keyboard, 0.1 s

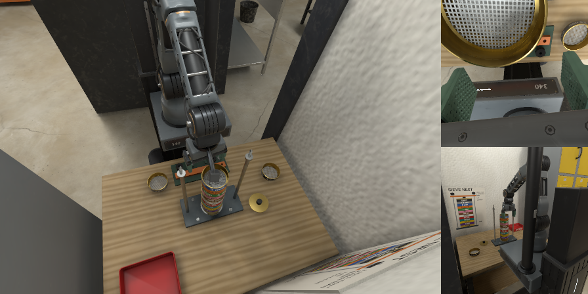R -6 544 327, -1 100 3, -91 0 -42, 94. Base. Camera 807, 6 82 57, 100 -8 0

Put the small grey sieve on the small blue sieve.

> a17 f16 w4 i1 q1 j1
